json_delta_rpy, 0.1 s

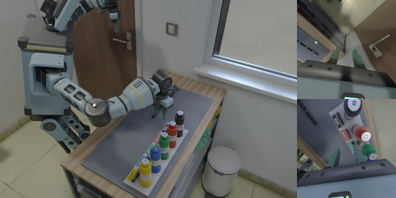R 509 -451 205, 0 -1 -100, 50 -86 1, 42. L 404 267 358, 8 -1 -100, 17 99 0, 39. Base. Camera 242 -1277 1025, 18 75 -64, 97 -24 0

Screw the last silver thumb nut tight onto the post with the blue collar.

{"right": {"position": {"x": 2.1, "y": 21.5, "z": -6.8}, "rotation": {"roll": 0.2, "pitch": -0.2, "yaw": 0.7}}}
